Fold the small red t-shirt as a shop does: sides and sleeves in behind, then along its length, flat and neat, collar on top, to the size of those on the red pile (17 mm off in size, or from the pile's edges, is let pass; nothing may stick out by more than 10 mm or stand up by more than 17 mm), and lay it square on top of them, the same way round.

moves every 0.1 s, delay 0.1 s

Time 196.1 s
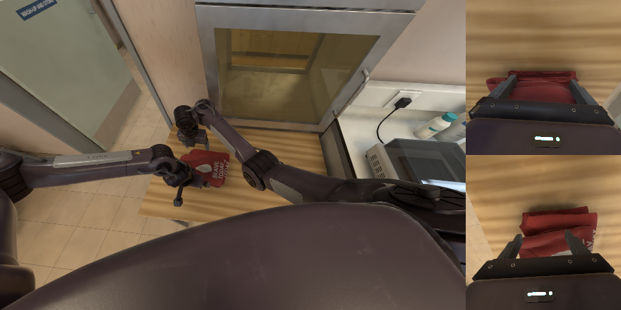C559 R456654352501600509599501485088e518599296 L456667313505597524403500523110e390563274

hold
hold
hold
R503501496501499500500
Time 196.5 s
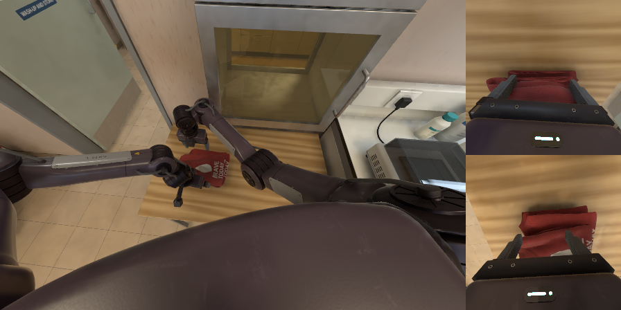C559 R456653351501600509599500485088e517598296 L456667313505597524403499523110e390563273

R504503494502498500500
R506506494503497500500e508510494
R508507493503497500500e511512493
R509507492504497499500e512511495
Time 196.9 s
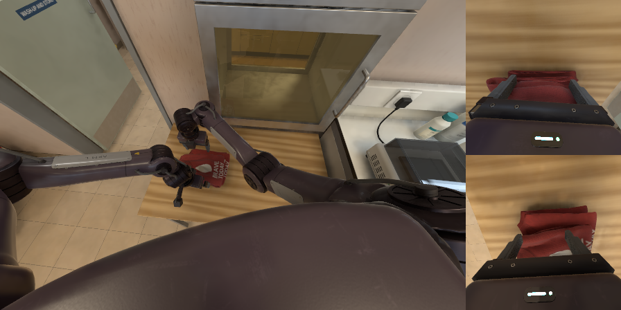C559 R457656350501599512599501488088e521603293 L456667313505597524403499523110e390563273

R508506492504496500500e512509497
R507507492504496500500e513509497
R507507492503496499500e513508497
R506506493503497499500e512506497
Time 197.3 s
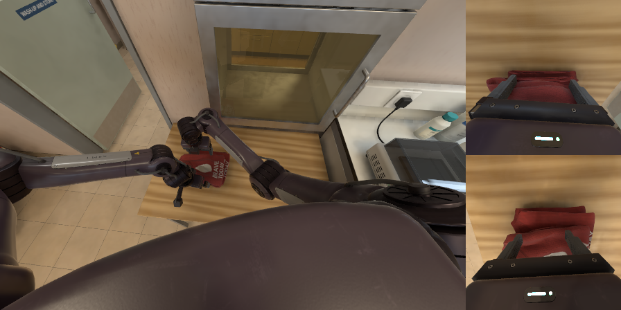C559 R460658347501598517600501493088e525606291 L456667313505597524403499523110e390563274

R505504495502498500500e510505498
hold
R501500498
hold
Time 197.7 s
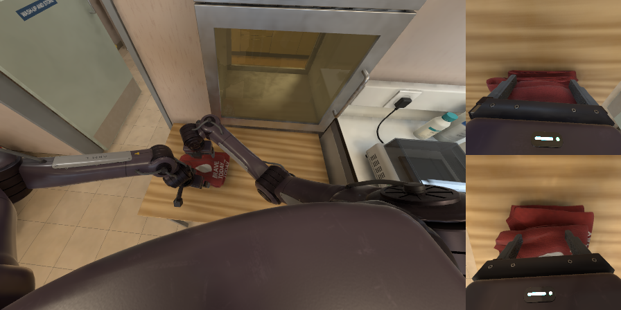C559 R461661345501598520600500497088e529609289 L456667313505597524403499523110e390563274

hold
hold
R502501500501500500500
R502503500
